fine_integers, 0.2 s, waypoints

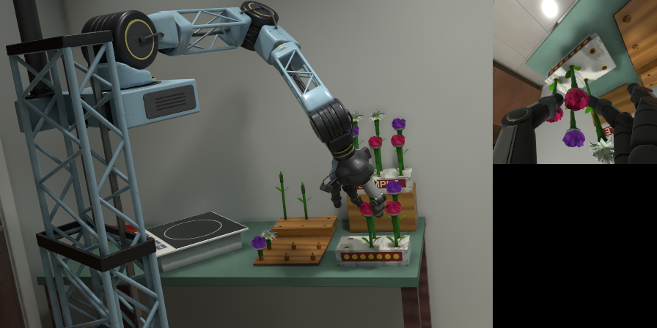R 543 -291 161, 42 1 -91, 21 97 11, 40, tips 0 -33 176, 30 100 173, 0 30 178, -30 101 174. Camera -715 -1321 666, 63 75 -21, 74 -66 -13
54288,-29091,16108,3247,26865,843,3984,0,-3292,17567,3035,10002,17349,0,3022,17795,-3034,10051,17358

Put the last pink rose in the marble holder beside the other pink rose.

54307,-29076,16084,3243,26866,833,3935,0,-3384,17565,3034,10009,17343,0,3025,17795,-3034,10119,17302
